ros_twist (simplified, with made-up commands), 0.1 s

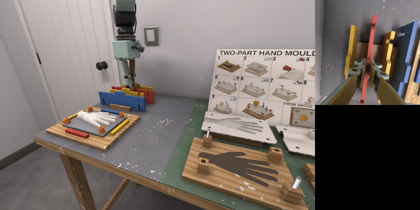R 921 71 71, 0 0 -100, -78 62 0, 9. Camera 164 131 308, 88 -24 -41, -27 -96 -2

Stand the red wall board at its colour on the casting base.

twist: {linear: {x: 0.000, y: 0.000, z: 0.030}, angular: {x: 0.00, y: 0.00, z: 0.00}}
gripper: {position: 0.000}
